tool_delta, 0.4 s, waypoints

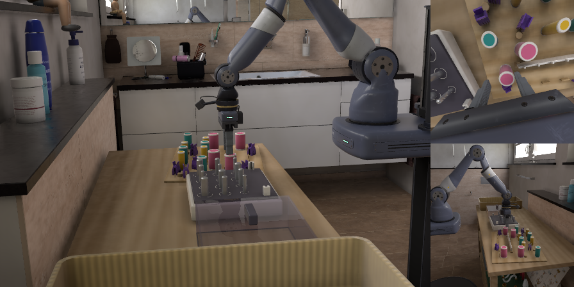R 29 384 1556, 0 100 0, -9 0 100, 54. Base. Camera 1256, -1 23 97, 100 3 0

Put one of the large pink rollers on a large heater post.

R492509500 B500500500
